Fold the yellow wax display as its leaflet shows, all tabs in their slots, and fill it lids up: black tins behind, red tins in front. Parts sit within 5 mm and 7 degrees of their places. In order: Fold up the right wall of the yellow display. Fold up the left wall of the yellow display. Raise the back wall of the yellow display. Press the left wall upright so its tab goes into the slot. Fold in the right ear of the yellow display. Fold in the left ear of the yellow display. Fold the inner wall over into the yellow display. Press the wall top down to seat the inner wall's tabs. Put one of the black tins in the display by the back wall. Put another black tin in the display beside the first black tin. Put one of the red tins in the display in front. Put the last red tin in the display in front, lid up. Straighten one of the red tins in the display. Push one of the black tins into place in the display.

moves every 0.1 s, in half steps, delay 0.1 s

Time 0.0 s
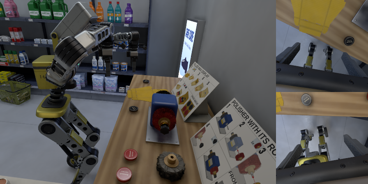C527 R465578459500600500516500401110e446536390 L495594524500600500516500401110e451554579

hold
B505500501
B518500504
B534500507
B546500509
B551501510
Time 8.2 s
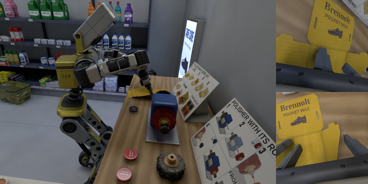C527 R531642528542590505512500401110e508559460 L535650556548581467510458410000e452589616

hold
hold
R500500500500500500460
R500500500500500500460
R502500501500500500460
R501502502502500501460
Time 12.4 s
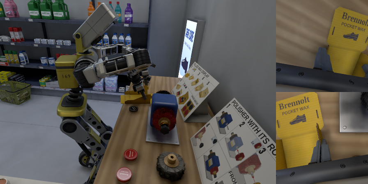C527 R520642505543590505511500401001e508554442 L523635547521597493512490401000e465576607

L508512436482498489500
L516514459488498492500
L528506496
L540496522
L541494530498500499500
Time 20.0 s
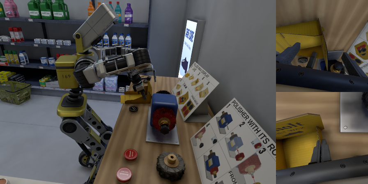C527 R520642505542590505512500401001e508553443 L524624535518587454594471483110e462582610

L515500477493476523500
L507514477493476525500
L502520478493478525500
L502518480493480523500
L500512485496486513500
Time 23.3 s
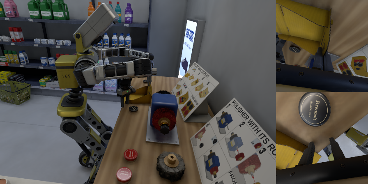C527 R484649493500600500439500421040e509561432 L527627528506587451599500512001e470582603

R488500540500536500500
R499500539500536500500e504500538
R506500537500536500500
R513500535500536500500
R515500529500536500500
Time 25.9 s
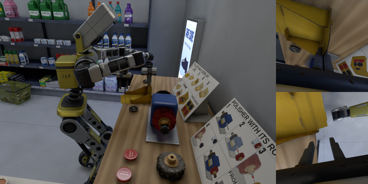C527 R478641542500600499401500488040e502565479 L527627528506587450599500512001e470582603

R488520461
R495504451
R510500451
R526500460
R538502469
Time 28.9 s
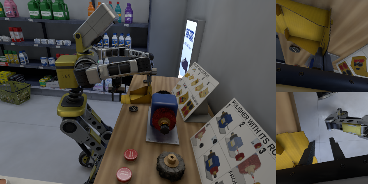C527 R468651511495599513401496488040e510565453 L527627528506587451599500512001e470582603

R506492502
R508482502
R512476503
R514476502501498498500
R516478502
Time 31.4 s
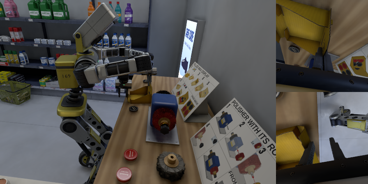C527 R480642513494598517401496487040e510561442 L527627528507587451599499512001e470582603

R546498505526500503500
R537514502526500503500
R529526502522502502500e496530455
R520536502515502500500
R515542500508500500500
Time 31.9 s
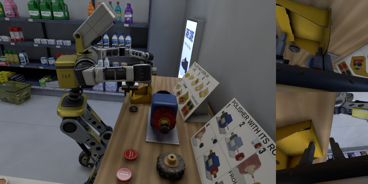C527 R490642514492592538401497487040e509567427 L527627528507587451599499512001e470582603

R506526500
R502510501
hold
R498502499
R498502499499500502468
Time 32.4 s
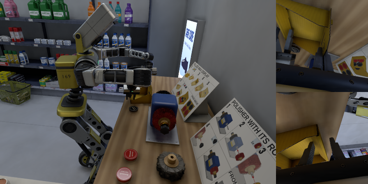C527 R493648514492590542401497487040e509571425 L527627528507587451599499512001e470582603

hold
hold
hold
R500500500
hold
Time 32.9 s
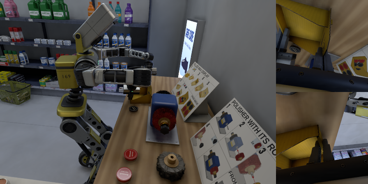C527 R492648514491591542401497487007e509571425 L527627527506587450599500512001e470582603

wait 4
L500500500500500500500
hold
hold
hold
L500500500500500500515
hold
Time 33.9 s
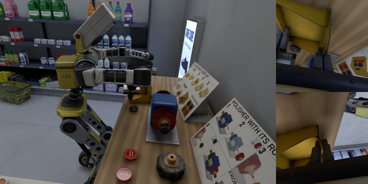C527 R492648514491591542401497487007e509571425 L527627528506587450599500512001e470582603

hold
hold
L500486508
L498450530
L492424543499506496500
L483430539499516487500
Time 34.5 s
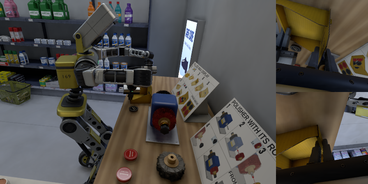C527 R493648514491590542401497487007e509571425 L527622530506587450599500512016e469580604

L470456525497526480500
R500502500 L457490513497536474500
R500504500 L445518503496544470500
R500504500 L442526500497546468500
R500504500 L442526500497544468500
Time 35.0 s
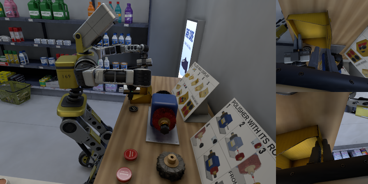C527 R492648514491590542401497487007e509571425 L517613536509584446597480485016e459580613

R500506500 L442526498495544467500
L443530496495546467500
L448536493497546468500
R500506500 L453542489497544468500e462516516
L459546484497544468500
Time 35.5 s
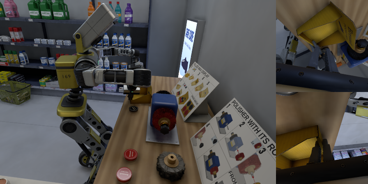C527 R493648514491590542401497487007e509571425 L502621535511579439572452450016e446587620

L464550479497542468500
L470560475497536474500
L476560476497526480500
L487546486498514491500
L495532496501504498500
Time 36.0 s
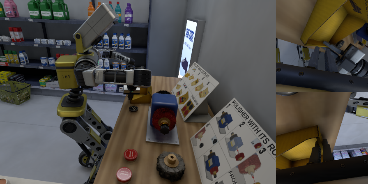C527 R493649514491590542401497487007e509572425 L493636530509574434536436433016e441593621

L500524500
L500522500
L502528501
R499502502500500500500 L502532501
hold
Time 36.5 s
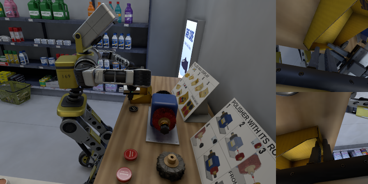C527 R493649514492591542401497487007e510572426 L492641529509574433534435432015e440595620

L502512501
L502472501
L502446501
L501454498
L500484500
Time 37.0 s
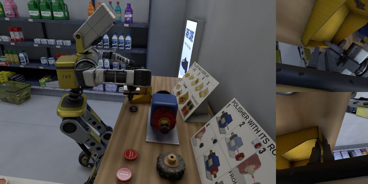C527 R493649514492591542401497487007e510572426 L492635529508574433534435432016e441594621

hold
hold
R500500500500500500540 L500500500500500500540
R500500500500500500540 L500500500500500500540
R500500500500500500540 L500500500500500500540
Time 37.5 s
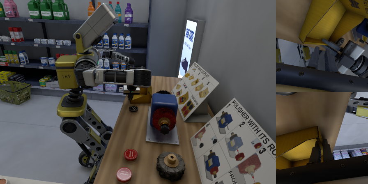C527 R492649514492591542401497487009e510572426 L492633529508574434534435432018e441593621

R500500500500500500531 L500500500500500500522
hold
hold
R500484500 L500494500
R500448500 L500476500
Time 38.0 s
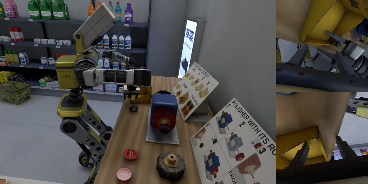C527 R492649514492591542401497487071e510572426 L492633529508574434534435432071e441593621

R501426488495496496500 L506466514502498501500
R507440460482486491500 L522476548506494500500
R511466441469476485500 L536492577516488501500
R512482437460470480500e491448516 L543504591529478500500e487470509
R512490437454468479500e494446536 L544510594540470499500
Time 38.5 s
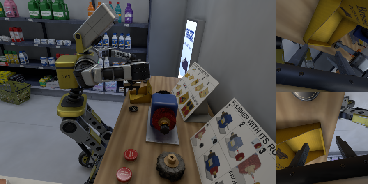C527 R493636509494594533402500480071e507561423 L495628536510577437537438431071e438589622

R512492435451466476500 L543512596544466500500
R514492435451464476500 L543514596546466501500
R512494437453466476500 L544514594546466501500
R511502439455468477500 L544514594546466501500
R511522445460472480500 L543512596546466501500
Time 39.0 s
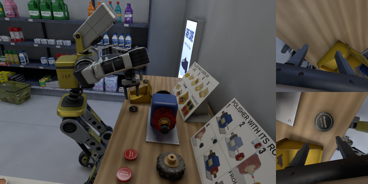C527 R497633490513598488416505447071e505549433 L508631564523595479560469426071e440583622

R508532459469478485500 L544514594544466498500
R504522478 L544514594544466498500
L542514593542470499500
R500500500500500500500 L541520591529480500500
L535522574516488501500
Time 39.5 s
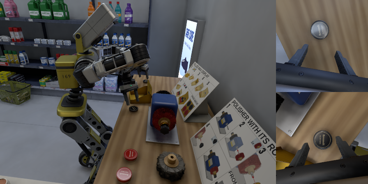C527 R499638481528591470425501433071e506548441 L519634590523594525581496441071e449582619

L518514540
hold
L500500500
hold
R500510500 L501510498
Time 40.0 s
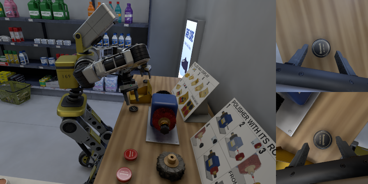C527 R499637481528591470426501433071e506548441 L524637600521592533584500446071e450583618

R501534498499500502500 L501534496
R501552496e511528520 L501552498
R501554498 L500554500
R500540500 L500540500501500498500
R500520500 L500522500
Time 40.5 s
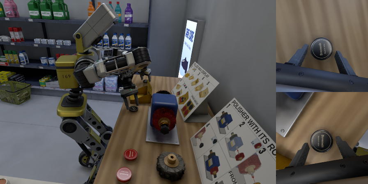C527 R499645480527591470426500433071e508553444 L524645600521592533584500446071e450586617

hold
hold
R500500500500500500497
R500500500500500500496
hold
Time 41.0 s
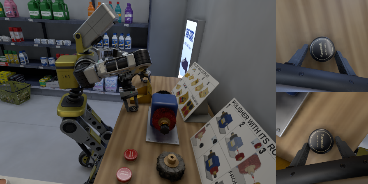C527 R499649480527591470426500433068e508555445 L524649600522592533584500446071e450588617

R500500500500500500497
hold
R500500500500500500497
hold
R500500500500500500497
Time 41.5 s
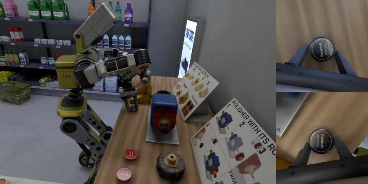C527 R499649480527591470426500433061e508555445 L524649600522592533584500446071e450588617

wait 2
R500498500500500500496
R500488500500500500508
R500474500
R508450515
R517426534500498500500
R526418553500496500500
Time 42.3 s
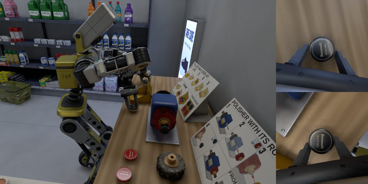C527 R500643482527591470426500433061e507552444 L524649600522592533584500446071e450588617

R531424565498494499500
R535430572498492499500
R537430575500490500500
R537430573500490500500
R535434572500492500500
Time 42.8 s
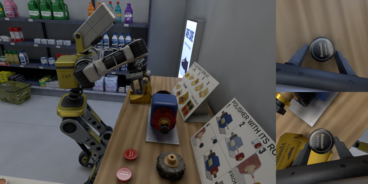C527 R508623499529591471430499429061e503544450 L524649600522592533584500446071e450588617

R534462570501492498500e488494549
R531500565501492498500e493510552
R523548542501492498500
R510586517500492500500
R501606502502492501500
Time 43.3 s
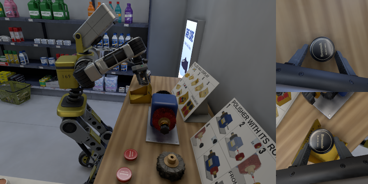C527 R516616515531591473435499424061e502545462 L524649600522592533584500446071e450588617

R500606500
R498572499
R498528499
hold
hold
